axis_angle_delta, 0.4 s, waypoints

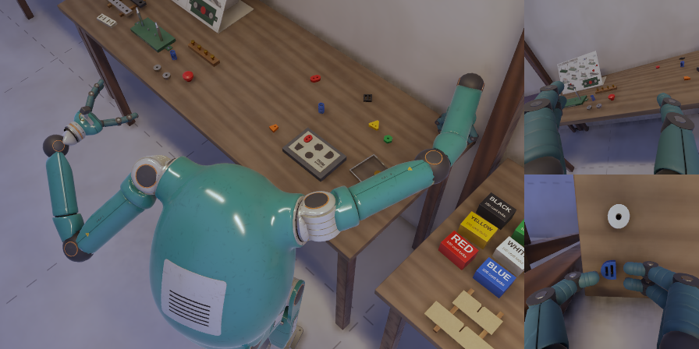R 627 -489 20, -2 0 -100, 32 95 -1, 30, tips 0 -25 130, 12 23 131, -12 23 131. L 262 499 221, 96 -27 -7, -27 -89 -36, 126, tips 0 75 145, 12 -74 147, -12 -74 147. Base. Camera -547 -493 1445, 48 30 -82, 41 -91 -10

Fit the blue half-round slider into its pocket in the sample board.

right position: 0.1 -0.4 -1.4; rotation: -0.14 -0.91 0.38 0.1; gripper: 3.1; thumb: 0.0 0.0 0.0; index: 0.0 0.0 0.0; middle: 0.0 0.0 0.0
left position: 0.0 0.0 0.0
base: 0.0 0.0 0.0
